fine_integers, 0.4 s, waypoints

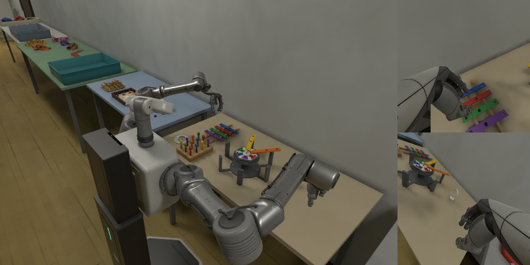R 416 -555 217, 1 0 -100, 94 34 1, 28, tips 15 29 134, 26 73 135, 7 73 135, -11 43 71. L 715 276 177, -14 -30 -94, -99 5 13, 29, tips 15 -28 135, 26 -73 136, 6 -73 135, -11 -44 71. Base. Camera -362 -841 952, 54 66 -52, 77 -64 -1
41618,-55463,21731,18037,25587,57,2798,1502,2879,13371,2589,7296,13488,689,7299,13532,-1067,4326,7122,71519,27623,17680,19603,-20286,1759,2854,1488,-2840,13453,2601,-7328,13577,637,-7300,13531,-1058,-4353,7129,0,0,0

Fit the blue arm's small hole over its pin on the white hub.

41616,-55483,21720,18033,25587,61,2817,1515,2859,13375,2587,7301,13487,686,7304,13529,-1068,4325,7131,75575,24122,19797,21172,-21770,492,2840,1477,-2788,13478,2603,-7323,13578,635,-7314,13536,-1130,-4305,7137,1,-1,-4
